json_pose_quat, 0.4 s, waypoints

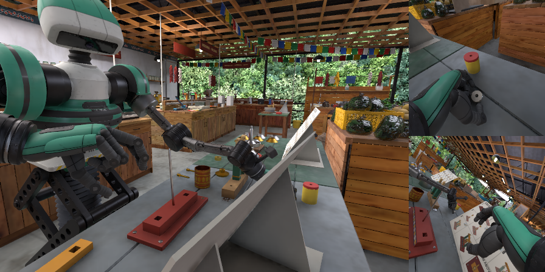R 460 -241 197, 37 45 -81, 52 62 59, 56, tips 15 12 124, 24 82 125, 6 83 125, -10 40 66, -21 39 60. L 711 154 -3, 41 -24 -88, -52 -86 0, 28, tips 16 -18 106, 16 -76 107, 7 -44 74, -10 -40 66, -22 -39 60. Base. Camera 730 -495 336, -41 89 -19, 91 42 1
{"right": {"position": [0.460, -0.241, 0.197], "rotation": [0.102, 0.325, 0.894, 0.291], "gripper": 0.056, "thumb": [0.015, 0.012, 0.124], "index": [0.024, 0.082, 0.125], "middle": [0.006, 0.083, 0.125], "ring": [-0.010, 0.040, 0.066], "little": [-0.021, 0.039, 0.060]}, "left": {"position": [0.711, 0.154, -0.003], "rotation": [0.064, 0.934, -0.260, 0.238], "gripper": 0.028, "thumb": [0.016, -0.018, 0.106], "index": [0.016, -0.076, 0.107], "middle": [0.007, -0.044, 0.074], "ring": [-0.010, -0.040, 0.066], "little": [-0.022, -0.039, 0.060]}, "base": [0.000, 0.000, 0.000]}

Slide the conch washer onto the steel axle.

{"right": {"position": [0.460, -0.240, 0.196], "gripper": 0.057, "thumb": [0.015, 0.011, 0.124], "index": [0.024, 0.083, 0.125]}, "left": {"gripper": 0.020, "thumb": [0.016, -0.023, 0.106], "index": [0.016, -0.069, 0.108]}}
